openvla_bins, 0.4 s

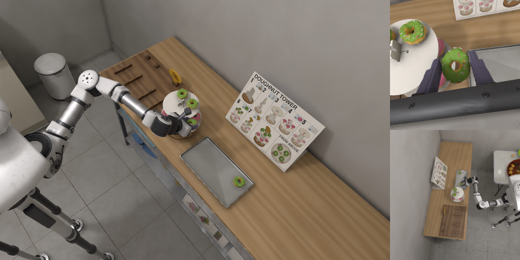R -19 -31 1253, 48 -8 87, 72 61 -34, 47. Base. Camera 1247, 6 -54 -84

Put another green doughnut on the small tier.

95 88 146 130 113 105 108 128 128 128
